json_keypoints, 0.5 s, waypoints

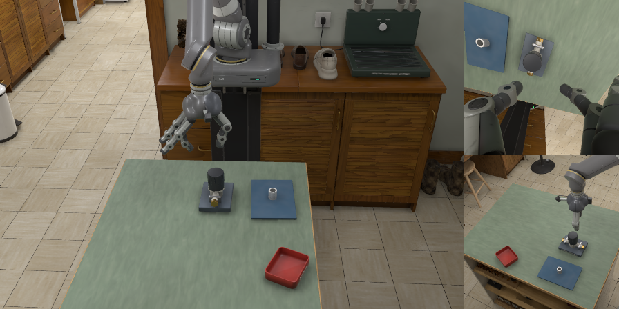R 584 -52 202, -1 0 -100, 25 -97 0, 68, tips 0 -47 176, 30 123 158, 0 44 178, -30 124 158. Camera 1872 132 996, -84 -7 -54, -6 100 -2
{"arm": {"points": [584.9, -52.0, 322.4, 573.0, -9.1, 202.6, 594.7, -94.3, 202.2], "thumb": [0.0, -47.0, 175.8], "index": [30.3, 123.5, 158.1], "middle": [0.0, 44.2, 177.8], "ring": [-30.3, 123.5, 158.1]}}

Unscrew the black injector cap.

{"arm": {"points": [602.0, -28.2, 308.4, 612.1, 14.4, 188.3, 592.7, -71.2, 188.5], "thumb": [0.0, -46.5, 175.8], "index": [30.3, 125.8, 156.2], "middle": [0.0, 44.1, 178.0], "ring": [-30.3, 125.8, 156.2]}}
